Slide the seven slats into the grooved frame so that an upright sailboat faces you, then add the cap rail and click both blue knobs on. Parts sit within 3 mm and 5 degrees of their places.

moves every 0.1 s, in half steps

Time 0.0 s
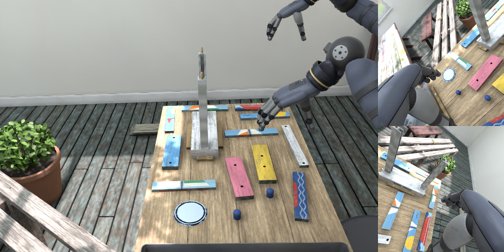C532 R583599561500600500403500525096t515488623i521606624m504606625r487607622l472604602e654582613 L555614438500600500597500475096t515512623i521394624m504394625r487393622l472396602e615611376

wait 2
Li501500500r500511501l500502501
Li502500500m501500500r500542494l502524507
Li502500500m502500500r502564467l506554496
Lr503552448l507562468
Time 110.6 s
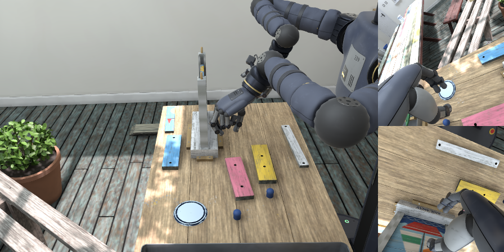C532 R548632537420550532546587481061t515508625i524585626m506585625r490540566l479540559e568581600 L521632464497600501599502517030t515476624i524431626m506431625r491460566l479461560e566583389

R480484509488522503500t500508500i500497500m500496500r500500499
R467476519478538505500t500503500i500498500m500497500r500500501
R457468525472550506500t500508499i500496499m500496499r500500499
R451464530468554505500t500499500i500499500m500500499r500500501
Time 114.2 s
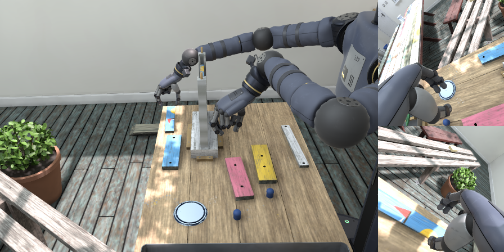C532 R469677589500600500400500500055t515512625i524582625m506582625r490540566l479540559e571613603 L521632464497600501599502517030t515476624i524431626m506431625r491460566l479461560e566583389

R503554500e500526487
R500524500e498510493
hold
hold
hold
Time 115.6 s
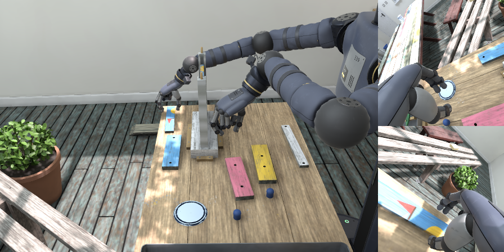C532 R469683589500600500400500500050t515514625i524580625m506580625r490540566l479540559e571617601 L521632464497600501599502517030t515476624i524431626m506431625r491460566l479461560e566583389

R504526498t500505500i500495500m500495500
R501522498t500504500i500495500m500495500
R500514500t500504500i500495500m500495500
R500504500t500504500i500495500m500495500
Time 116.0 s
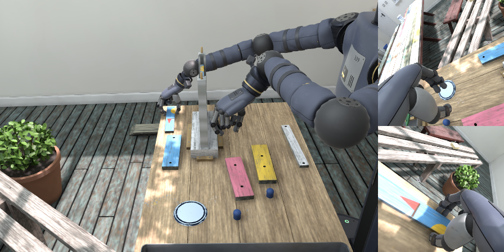C532 R470687589500600500400500500041t515518625i524574625m506574625r490540566l479540559e571619599 L521632464497600501599502517030t515476624i524431626m506431625r491460566l479461560e566583389

Rt500504500i500495500m500495500
Rt500505500i500495500m500495500
Rt500500499i500501500m500495500
Rt500510498i499496499m500496499r500500499
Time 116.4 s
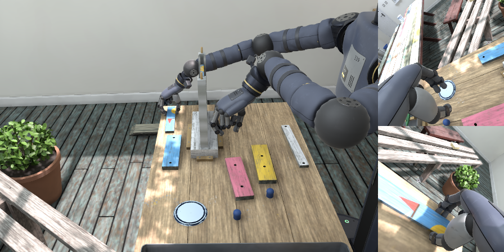C532 R470687589500600500400500500036t515520625i524571625m506570626r490540566l479540559e571619599 L521632464497600501599502517030t515476624i524431626m506431625r491460566l479461560e566583389

Rt501521495i499492498m500493497r500500497l500500498
Rt502529492i499487497m499489495
R500496500m499488495r500500497l501500497
R500476500i498486497m499486495r500500497
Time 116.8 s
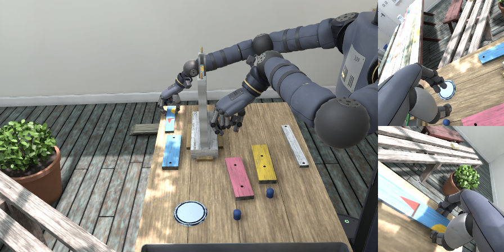C532 R470686589500600500400500500032t515523624i524570625m506570625r490540563l479540557e571619600 L521632464497600501599502517030t515476624i524431626m506431625r491460566l479461560e566583389

R500448500r500500497l501501498
R500416500t503527492r500500497l500500498
R500392500
R501378498i499486496r500500497l500500498
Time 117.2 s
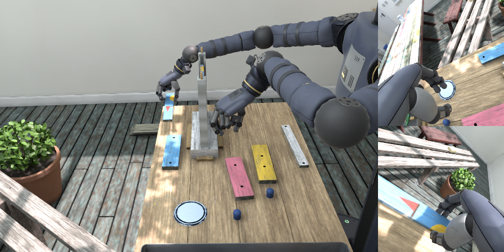C532 R470667589500600500400500500032t515523624i523570625m506570625r490540560l479540554e572612604 L521632464497600501599502517030t515476624i524431626m506431625r491460566l479461560e566583389

R501376498e499442517
R500376500e498438512
R500376500r500501498l500501498
R501378498
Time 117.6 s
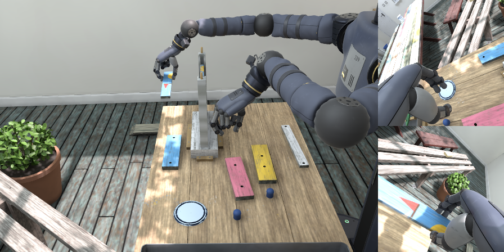C532 R470641589500600500400500500032t515522624i523570625m506570625r490541558l479541552e572600607 L521632464497600501599502517030t515476624i524431626m506431625r491460566l479461560e566583389

R501378498
R500376500r500501499l500501499
R500376500
R501376498e490436477
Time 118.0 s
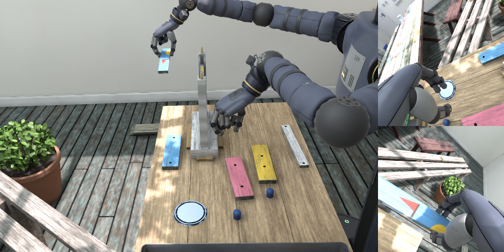C532 R470615589500600500400500500032t515522624i523570625m506570625r490542556l478542551e570589605 L521632464497600501599502517030t515476624i524431626m506431625r491460566l479461560e566583389

R504378498502498501500t502527492r499501499e492434475
R519384489501496511500e512450504
R538398479501494521500e536472539
R557424471500492528500
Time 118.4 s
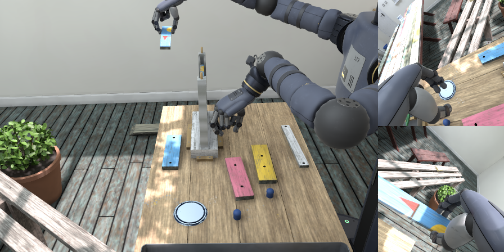C532 R473594586492600501400492498032t515522624i523570625m506570625r490542556l478542551e573579606 L521632464497600501599502517030t515476624i524431626m506431625r491460566l479461560e566583389

R569448465500490536500
R574466462500488538500
R582482455501486544500
R588496450500484548500
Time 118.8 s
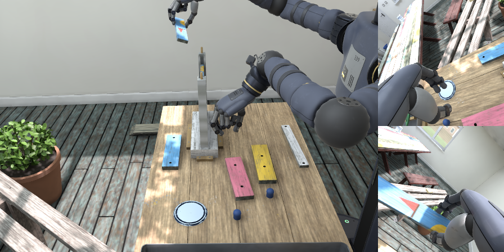C532 R490585577460592500409460488032t515522624i523570625m506570625r490542556l478542551e588584621 L521632464497600501599502517030t515476624i524431626m506431625r491460566l479461560e566583389

R597518447500482551500
R601542448500482551500
R591560450500484548500
R576568456500486541500
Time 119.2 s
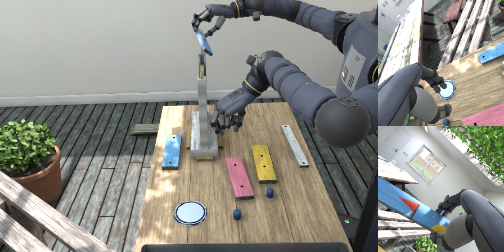C532 R508593566430571494431430479032t515522624i523570625m506570625r490542556l478542551e609595633 L521632464497600501599502517030t515476624i524431626m506431625r491460566l479461560e566583389

R565572460501486534500 L500500503
R556576465499488530500 L502500517501500498500
R551576472499490527500e542528505 L506498531504498498500
R546576475500490526500e532528502 L508498545505498497500
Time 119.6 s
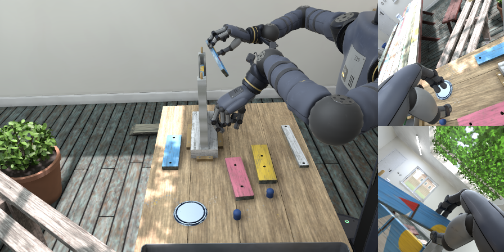C532 R519608559417554488450417474032t515522624i523569625m506570625r490542556l478542551e620602636 L522632469498600503598501518030t515476624i524431626m506431625r491460566l479461560e564583391

R546578475502490527500e523528500 L511498560508498493500
R544582474500492526500e514536498 L514498572509498492500
R546588475502492527500 L515496587512498492500
R547594474500490528500 L519494597513496490500
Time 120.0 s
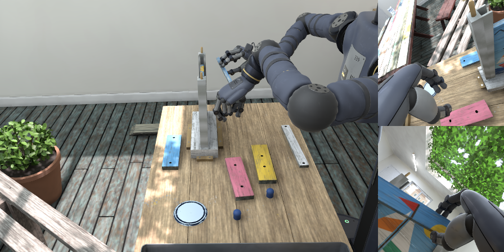C532 R529626554409538483468410471032t515522624i523569625m506570625r490542556l478542551e624610635 L525631485504599511598494519030t515476624i524431626m506431625r491460566l479461560e556582402

R544586474500490526500 L519494605513496490500e460498586
R536566478501492521500 L519494607513496490500e464498589
R521540486502496514500 L520496609514496488500e470500589
R509516495 L520496609514496488500e476502588
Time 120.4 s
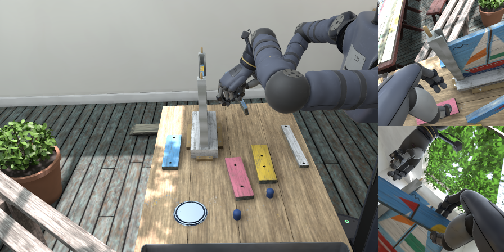C532 R535638550406526479481407469032t515522624i523569625m506570625r490542556l478542551e624619632 L530630509512597520596484521030t515476624i524431626m506431625r491460566l479461560e548582421

L520494606513498490500e481504587
L520494603513498490500e486508584
L518496589512496492500e492506571
L513498567509496495500
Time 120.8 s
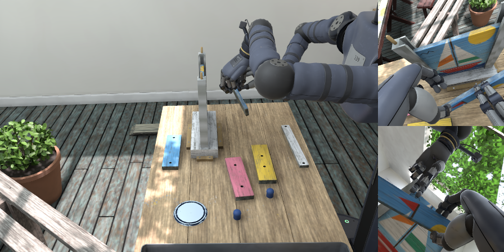C532 R535638550406526479481407469032t515522624i523569625m506570625r490542556l478542551e624620632 L534629530518594529595475521030t515476624i524431626m506431625r491460566l479461560e545583439

L507498539507498498500
L503498512504500498500
L500500500
hold
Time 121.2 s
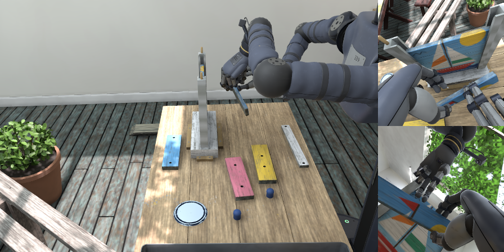C532 R535637550406526479481407469032t515522624i523569625m506570625r490542556l478542551e624620632 L535629533519593531594474521030t515476624i524431626m506431625r491460566l479461560e545584443

L500500500
hold
L502502501t500495500i500506500m501504501
L502512501502502501500
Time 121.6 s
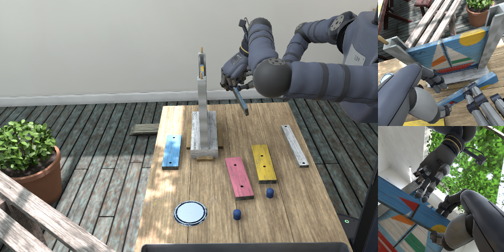C532 R535637550406526479481407469032t515522624i523569625m506570625r490542556l478542551e624620632 L535630533519593531594474521026t515474624i524434626m506433626r491460566l479461560e545584443

L505526504502506504500t500495500i500507500m500505500
L505536507t500495500i500507500m500506500
L505540509502504501500t500496500i500507500m500506500
L507534511t500496500i500507500m500506500
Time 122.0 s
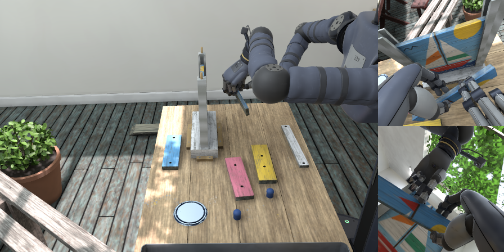C532 R535637550406526479481407469032t514522624i523569625m506570625r490542556l478542551e624620632 L536637535519593531595475517012t515468624i524442626m507440626r491460566l479461560e545588443

L507526508t500496500i500507499m500506499
L503514505t500495500i500502499m500506499
Lt500500499i499501499m500505500
Rt506528492m500487496r500501500 Lt500496499i499504499m500501500
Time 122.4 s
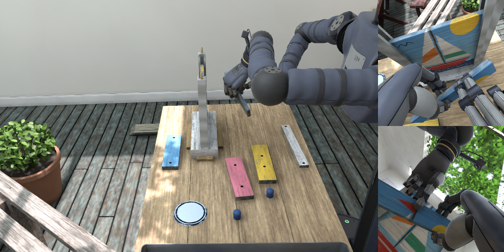C532 R535638550406526479481407469032t513522624i523569625m506570625r490542556l478542551e624619632 L536640536518593531595475517009t515468625i524443626m507444626r491460566l479461560e545590444

Lt501489497i498508498m499503498r500500499l500500498
Lt502481494i498511497m499506496r500500497
Lt502478492i497512495m499509495l500500497
Lr500500497
